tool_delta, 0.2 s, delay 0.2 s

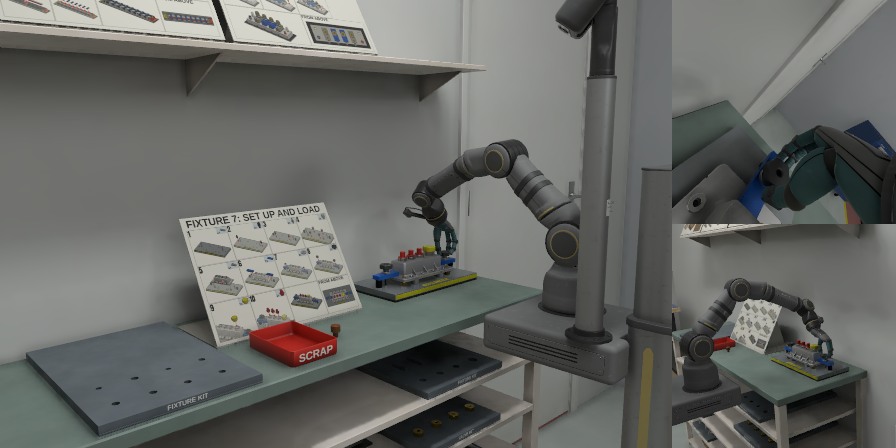R 327 381 1837, 0 100 0, 75 0 67, 34, tips 12 16 105, 18 63 106, 3 62 106. Base. Camera 463, 0 16 99, 100 1 0

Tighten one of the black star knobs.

R499497473500500498514t501493500i500508500m500508500 B500500500
